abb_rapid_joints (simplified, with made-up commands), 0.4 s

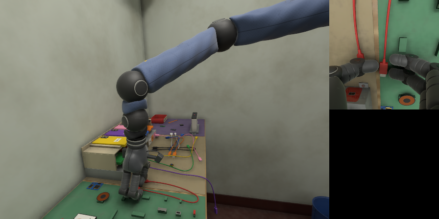R joints 85 1 -112 72 -68 -5 59, 830 135 805, 11 -4 -99, -22 97 -6, 18, tips 0 -22 159, 15 19 159, -15 20 161. Torso joints 784. Base. Camera 495 499 1200, 49 -84 -23, -87 -49 -5
MoveAbsJ [85.1,1.1,-112.1,71.5,-67.6,-4.8,58.8], v10, fine, tool0;
g_MoveTo 18.2;
Set_thumb [0.0,-21.5,158.7];
Set_index [15.2,18.7,159.0];
Set_middle [-15.2,19.7,160.6];
Set_torso [784.1];
Set_base [0.0,0.0,0.0];

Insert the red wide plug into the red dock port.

MoveAbsJ [85.0,1.1,-112.2,71.5,-67.6,-4.9,58.8], v10, fine, tool0;
g_MoveTo 7.6;
Set_thumb [0.0,-15.5,158.7];
Set_index [15.2,14.3,160.0];
Set_middle [-15.2,13.6,159.6];
